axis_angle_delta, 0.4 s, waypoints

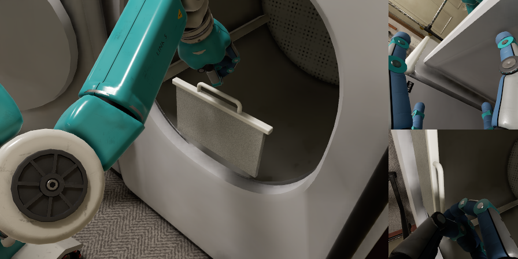R 466 -483 593, 49 -10 -87, 46 -81 36, 0, tips 0 23 85, 4 0 116, 0 8 118, -4 0 116. L 393 92 873, -30 -95 -7, -94 31 -13, 126, tips 0 73 123, 73 0 123, 0 -73 123, -73 0 123. Camera -7 -708 927, 64 37 -67, 51 -86 1

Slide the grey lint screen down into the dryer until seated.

right position: 0.7 -0.4 -1.4; rotation: -0.74 0.63 -0.22 2.5; thumb: 0.0 0.0 0.0; index: -1.5 0.0 -1.1; middle: 0.0 -1.6 -1.1; ring: 1.5 0.0 -1.1
left position: 0.0 0.0 0.0
